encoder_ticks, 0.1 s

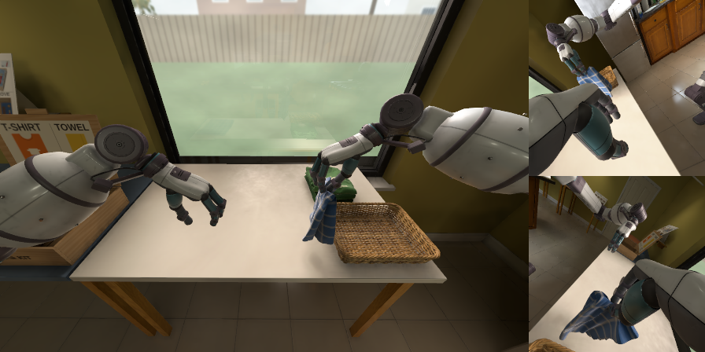R joints 105 60 -67 107 117 -70 -46, 653 -189 252, 1 12 -99, 2 99 12, 0, tips 24 48 152, 29 69 155, 6 68 154. L joints 76 56 -36 121 102 -82 -35, 567 177 205, 0 -5 -100, -1 100 -5, 51, tips 21 -22 154, 30 -94 155, 6 -93 155. Torso joints 415. Base. Head 0 35. Camera 232 0 584, 82 0 -57, 0 -100 0
3248,2732,1281,3261,3384,1247,1520,0,24,48,152,29,69,155,6,68,154,2917,2688,1633,3420,3206,1117,1653,51,21,-22,154,30,-94,155,6,-93,155,415,0,0,2048,2048,2445

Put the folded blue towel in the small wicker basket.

3216,2749,1289,3263,3398,1269,1487,0,25,70,143,29,53,148,6,61,151,2917,2688,1633,3420,3205,1117,1654,51,21,-22,154,30,-94,154,6,-93,155,415,0,0,2048,2047,2445
